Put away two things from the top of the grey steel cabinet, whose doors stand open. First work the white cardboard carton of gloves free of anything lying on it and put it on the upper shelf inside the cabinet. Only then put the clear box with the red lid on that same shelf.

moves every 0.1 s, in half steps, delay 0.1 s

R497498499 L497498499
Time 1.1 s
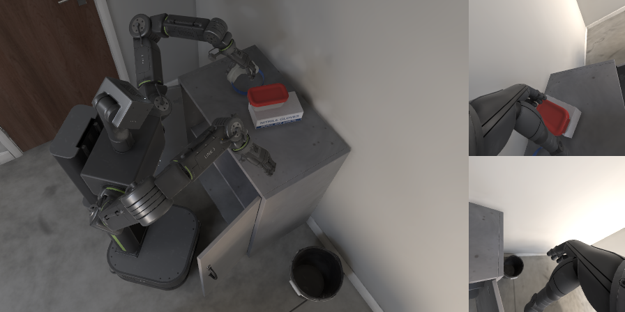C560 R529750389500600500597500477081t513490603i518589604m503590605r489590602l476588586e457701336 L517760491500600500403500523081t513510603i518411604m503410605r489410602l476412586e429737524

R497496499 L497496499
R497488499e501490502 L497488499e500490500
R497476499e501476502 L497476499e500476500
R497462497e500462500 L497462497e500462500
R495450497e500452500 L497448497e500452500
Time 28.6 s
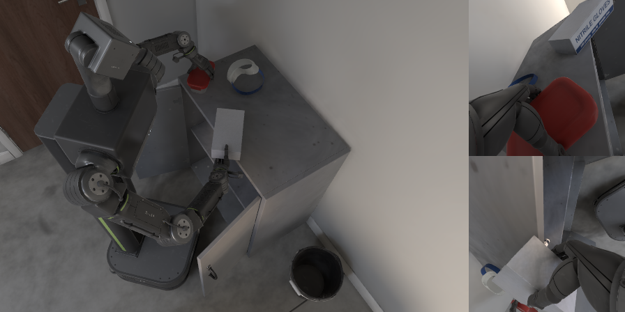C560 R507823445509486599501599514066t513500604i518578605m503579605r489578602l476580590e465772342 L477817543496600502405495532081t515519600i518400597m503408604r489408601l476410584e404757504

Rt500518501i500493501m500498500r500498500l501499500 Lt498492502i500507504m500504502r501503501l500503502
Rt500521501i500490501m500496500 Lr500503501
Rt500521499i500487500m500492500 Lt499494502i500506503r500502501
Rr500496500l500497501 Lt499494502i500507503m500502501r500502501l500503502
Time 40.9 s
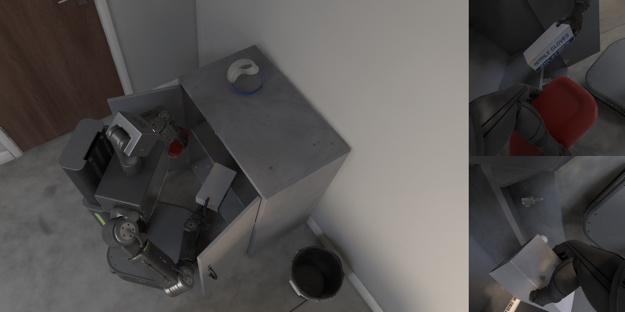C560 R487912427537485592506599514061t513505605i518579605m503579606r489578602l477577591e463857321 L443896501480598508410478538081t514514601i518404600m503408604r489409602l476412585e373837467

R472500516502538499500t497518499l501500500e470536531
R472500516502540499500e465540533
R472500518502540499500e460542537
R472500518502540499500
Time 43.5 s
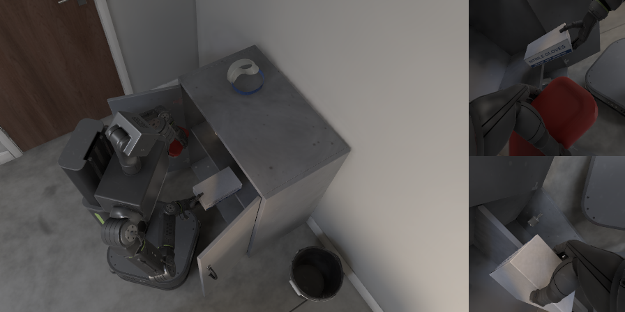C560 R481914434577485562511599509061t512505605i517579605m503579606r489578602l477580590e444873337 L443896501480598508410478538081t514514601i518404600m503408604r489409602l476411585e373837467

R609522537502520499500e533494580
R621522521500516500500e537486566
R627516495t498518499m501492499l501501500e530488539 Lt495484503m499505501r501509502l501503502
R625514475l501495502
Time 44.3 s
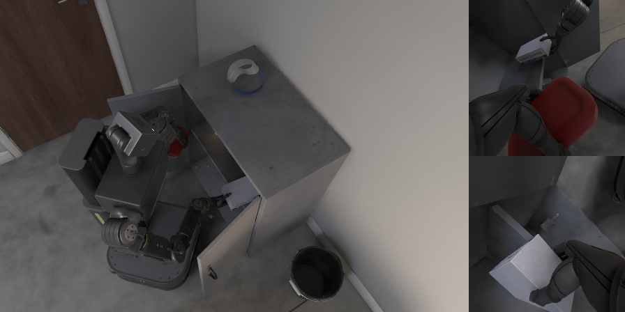C560 R516920436584486552512599508061t512505605i518579605m504579605r489578602l477579590e453871352 L443896501480598508410478538081t514514601i518404600m503408604r489409602l476411585e373837467

R520526491l500498501e485506520
R506530494e482508523
R501522497e485506518
Re489504510
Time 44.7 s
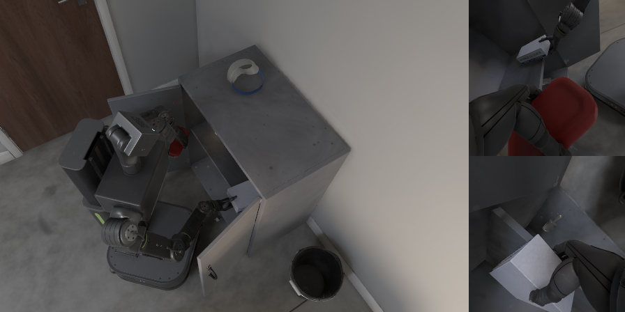C560 R521925434584487552511599507061t513505605i518579605m504579605r490578602l477578590e451871355 L443896501480598508410478538081t514514601i518404600m503408604r489409602l476411585e373837467

R499502498
hold
hold
Rt499518499l501499500
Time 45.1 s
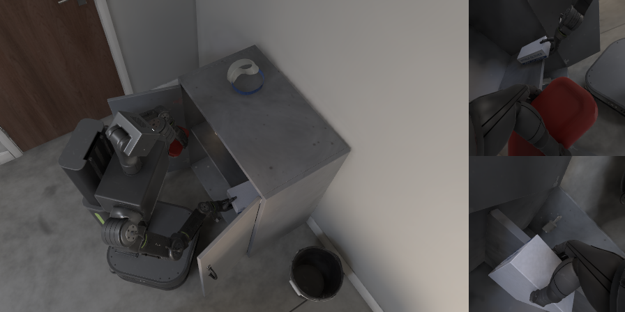C560 R521926434584486552512599507061t512505605i518579605m504579605r490578602l477579590e450872356 L443896501480598508410478538081t514514601i518404600m503408604r489409602l476411585e373837467

R499500498499500503500t499509500i500493501m500496500r500498500
R497500499t499500500i500501500m500500501r500500501l499500500
Rt500499500m500501500r500501500l499501500
Ri500502500m500502500r500502500l499502499
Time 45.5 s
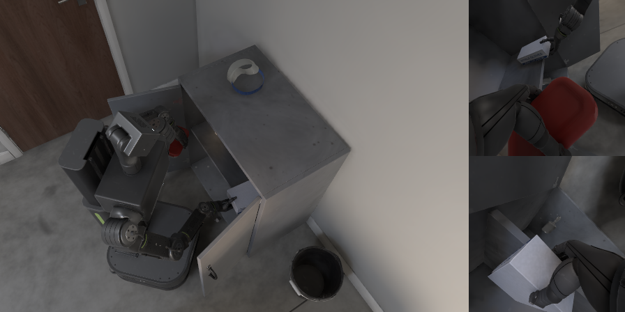C560 R521927434584487552511599506064t512503605i518579606m504579606r490578603l477579590e450872356 L443896501480598508410478538081t514514601i518404600m503408604r489409602l476411585e373837467

Rt500499500i500502500m500502499r500503500l500502499
Rt500498500i500503500m500503500r500503500l500502499
Rt500491500i500506499m500508500r500506500l500505497
Rt500491500i500506499r500506500l499505497
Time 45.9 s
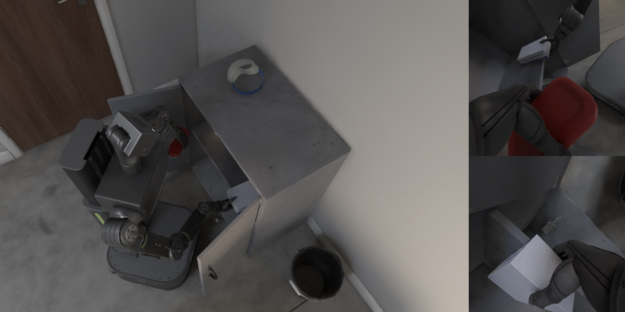C560 R521927434584487552511599506069t512501605i518583605m504583605r490582602l477582589e450872356 L443896501480598508410478538081t514514601i518404600m503408604r489409602l476411585e373837467

Rt501493499m500503499r500504500l499504498
Ri500501500l500500501
Ri500498501m500498500 Li500508503m501505500r501508502
Rl500499501
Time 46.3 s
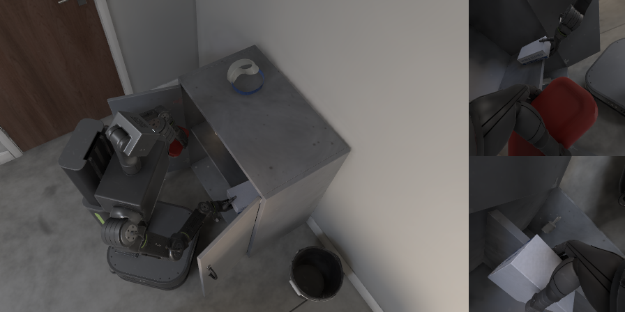C560 R521927434584487552511599507081t513493604i518588604m504587605r489587603l477586587e450872356 L443896501480598508410478538081t514514601i518404600m503408604r489409602l476411585e373837467

R499498498
R497498499
Ri500498501
R497498499i500497501
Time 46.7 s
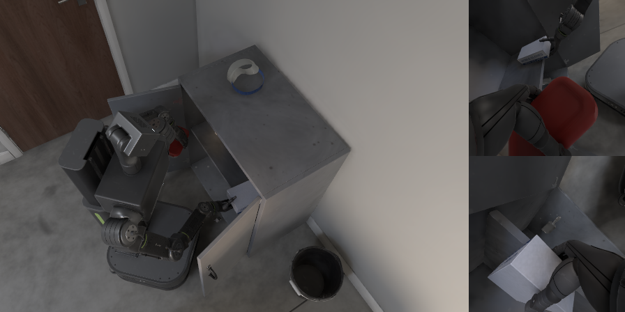C560 R521927434584487552511599507081t513492604i518588605m504587605r489587603l476586587e450872356 L443896501480598508410478538081t514514601i517404600m503408604r489409602l476411585e373837467

R497498499
R497498497i499497501
R487498492
R470498485
R454486475503502497500
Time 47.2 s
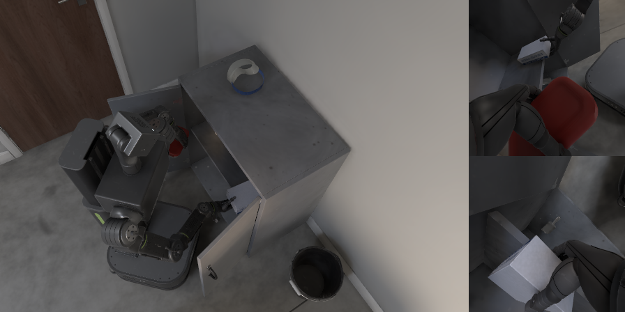C560 R520926433584487552511599507081t513492604i517586605m504587605r489587603l476586587e449872355 L443896501480598508410478538081t514514601i517404600m503408604r489409602l476411585e373837467

R443466469506504492500
R456446470506506487500
R485436482508508485500
R521446499506508487500i501499500
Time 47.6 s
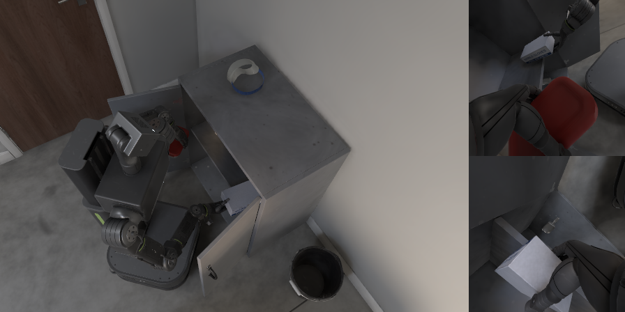C560 R512921429585483550515599509081t513492604i517586605m504587605r489587603l476586587e444875347 L443896501480598508410478538081t514514601i517404600m503408604r489409602l476411585e373837467

R548464518
R567482530e541484545
R573494535e547480558
R573498535502500499500e545478559
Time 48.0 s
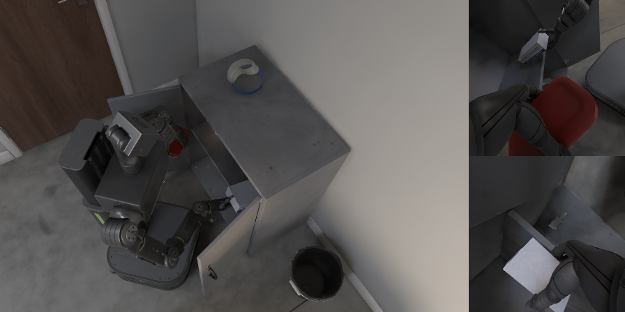C560 R518915431585478547519598510081t513492604i518585606m504587605r489587603l476586587e446874349 L443896501480598508410478538081t514514601i517404600m503408604r489409602l476411585e373837467

R565498531i500501499e538478557
R548498524i500502499
Ri500502498
R510498505i500503498
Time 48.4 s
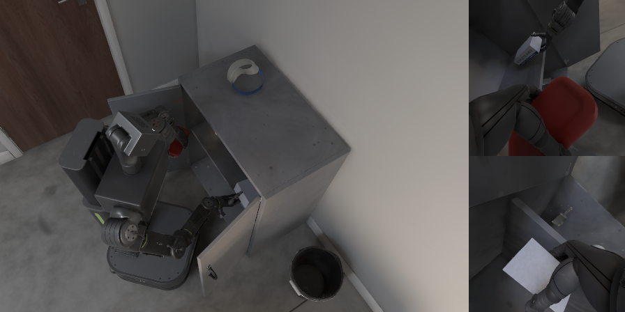C560 R530915436585477547520597511081t513492604i518585606m504587605r489587603l476586587e452871358 L443896501480598508410478538081t514514601i517404600m503408604r489409602l476411585e373837467

Ri500504498
Ri500504497
Ri500504497 Lt495485503i502508504m500505501
Ri500503498
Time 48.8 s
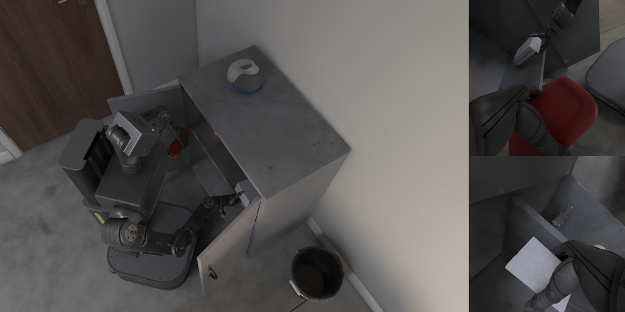C560 R530915437585477547520597511081t513492604i518588604m504588605r489587602l476586587e453870359 L443896501480598508410478538081t514514601i517404600m503408604r489409602l476411585e373837467

Ri500501499
Ri500498502r500499500
Ri500496503m500496501r500498500
R489504493498500501500t500497499i500499501m500500501r500502500l500502499
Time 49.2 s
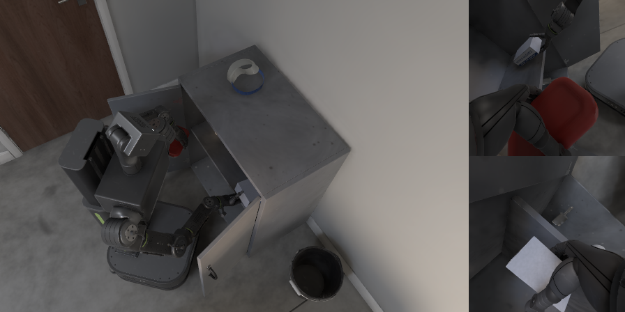C560 R530915437585478547520597511081t513492604i518590604m504589605r489588602l476586587e453870359 L443896501480598508410478538081t514514601i518403600m503408604r489409602l477411585e373837467

R476510485497500503500
R467520477496500506500r500503500
R465528476496500508500t500499500i500502500r500501500
R470532480496500508500m500501499
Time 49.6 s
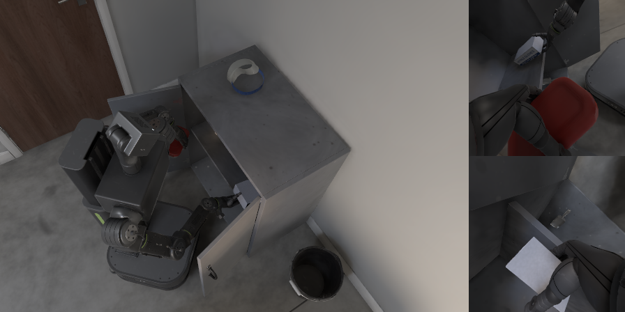C560 R527917435586480547518598509081t513490603i518588605m504589606r489590602l476588586e451871357 L443896501480598508410478538081t514514601i518403600m503408604r489409602l477411585e373837467

R476534485498500507500
R486534490497500505500 Lt496485503i500509503
R492532494497500505500
R495530497i500498501
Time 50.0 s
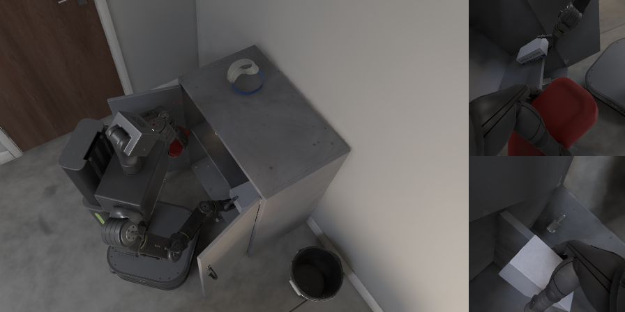C560 R524923432586484548514599508081t513490603i518591603m504590605r489590602l476588586e449872355 L443896501480598508410478538081t514514601i518403600m503408604r489409602l477411585e373837467

R497528499
R497522499499500503500i500497501
hold
hold
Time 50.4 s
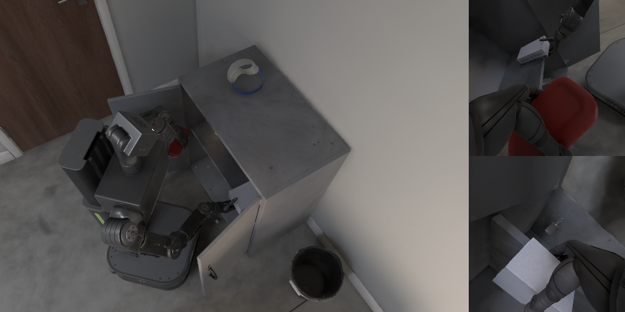C560 R523927432587485548513599507081t513490603i518589604m504590605r489590602l476588586e448873358 L443896501480598508410478538081t515514601i518404600m503408604r489409602l477411585e373837467

Ri500501500
R499500498
hold
hold
R484498489e497504480
